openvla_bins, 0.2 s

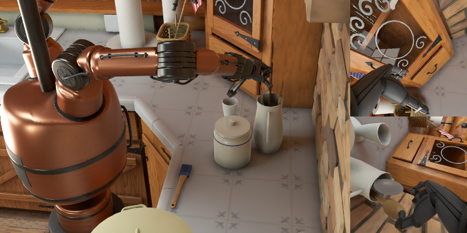R 317 -115 1566, 82 47 33, 1 -58 82, 31, tips 13 10 91, 13 70 91, 6 36 63, -9 34 55. L 37 -424 1803, 7 82 57, -82 37 -43, 81, tips 13 10 103, 18 -89 104, 3 -89 105, -11 -90 102. Camera 1986, -7 -82 -57

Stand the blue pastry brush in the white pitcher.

111 121 122 128 130 131 100 128 128 128 128 128 128 128 128 128 128 128 128 128 128 128 128 128 128 255 128 128 128 128 128 128 128 128 128 128 128 128
